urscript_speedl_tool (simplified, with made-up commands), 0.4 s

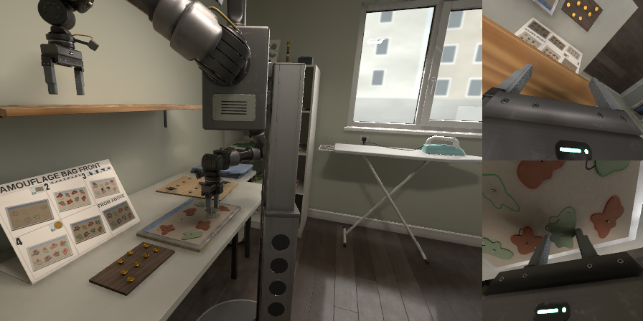R -114 466 1039, 0 100 0, 42 0 91, 49. L -522 -16 790, 0 100 0, -2 0 -100, 110. Base. Camera 524, 1 23 97, 100 -2 0

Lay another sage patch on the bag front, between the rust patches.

right: speedl(in_tool([-0.001, -0.001, 0.025, 0.00, 0.00, 0.00]), a=5)
right: rq_move(165)
left: speedl(in_tool([0.000, 0.000, 0.000, 0.00, 0.00, 0.00]), a=5)
left: rq_move(0)
set_base([0.000, 0.000, 0.000])
